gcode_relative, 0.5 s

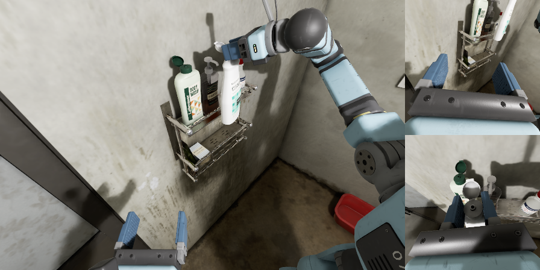R 439 -491 1689, 80 -50 -33, -53 -85 1, 33. L 600 -110 1525, 1 -100 0, -100 -1 0, 82. Camera 486 16 1867, 8 -72 -69, -100 -3 -8

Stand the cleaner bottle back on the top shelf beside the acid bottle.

T1 G91 G1 X-43.7 Y-98.1 Z23.3 A0.0 B-0.2 C-10.8 S0.0
T2 G91 G1 X0.0 Y0.2 Z0.0
